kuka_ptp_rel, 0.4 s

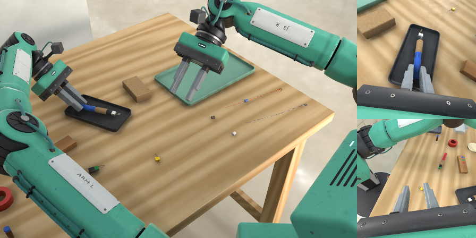R joints 116 -12 -91 51 -17 90 -86, 462 262 180, -64 43 -64, 46 88 14, 30. L joints -53 126 33 50 162 -108 63, 591 547 25, -19 -69 -70, -96 26 0, 13. Torso joints 306. Camera -198 248 706, 73 2 -68, 3 -100 0

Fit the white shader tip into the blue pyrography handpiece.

L: PTP_REL {A1 -0.31, A2 -0.08, A3 0.01, A4 0.15, A5 -0.04, A6 0.33, A7 -0.20}
L: GRIP(0.0)
